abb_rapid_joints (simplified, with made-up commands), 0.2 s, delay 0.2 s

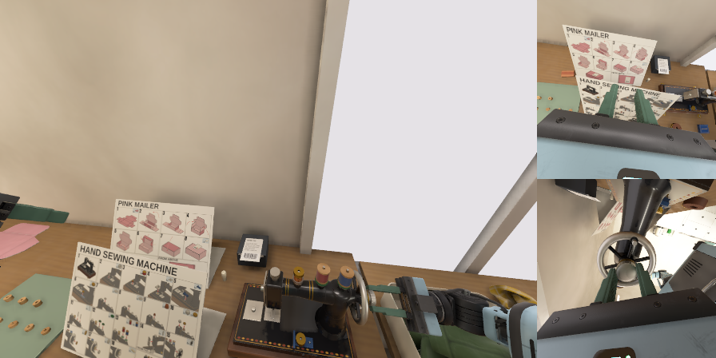R joints 55 70 -80 93 1 62 27, 385 -259 995, 12 99 0, -88 11 -47, 33. L joints 54 109 -22 128 -77 59 19, 374 413 1256, 67 -15 -73, -23 -97 0, 30. Torso joints 510. Base. Camera 114 2 1466, 89 2 -45, 2 -100 0
T_ROB_R: MoveAbsJ [55.0,70.5,-79.9,93.4,0.5,61.6,27.2], v10, fine, tool0;
T_ROB_R: g_MoveTo 32.9;
T_ROB_L: MoveAbsJ [54.3,109.2,-22.3,128.3,-77.3,58.6,18.8], v10, fine, tool0;
T_ROB_L: g_MoveTo 29.9;
Set_torso [510.4];
Set_base [0.0,0.0,0.0];

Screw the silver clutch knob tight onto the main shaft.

T_ROB_R: MoveAbsJ [60.6,70.6,-86.9,93.1,3.0,61.9,75.3], v150, fine, tool0;
T_ROB_R: g_MoveTo 27.9;
T_ROB_L: MoveAbsJ [54.3,109.1,-22.2,128.3,-77.3,58.7,18.9], v10, fine, tool0;
Set_base [0.0,-0.1,0.0];
